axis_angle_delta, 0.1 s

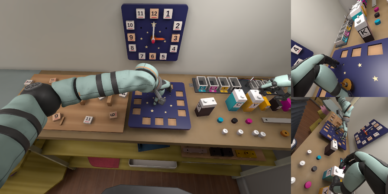R 467 -413 154, 1 0 -100, 41 91 0, 13, tips 14 22 91, 15 57 91, 5 37 62. L 521 -50 66, 1 -1 -100, -76 64 -1, 81, tips 13 11 103, 18 -89 104, 3 -90 105. Base. Head 3 44. Camera 150 2 541, 61 4 -79, 5 -100 -1

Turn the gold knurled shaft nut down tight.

right position: 0.0 0.0 0.0; gripper: 1.3; thumb: 0.0 0.0 0.0; index: 0.0 0.0 0.0; middle: 0.0 0.0 0.0
left position: 0.4 -0.1 -0.1; thumb: 0.0 0.0 0.0; index: 0.0 0.0 0.0; middle: 0.0 0.0 0.0
base: 0.0 0.0 0.0
head: 0.1 0.0
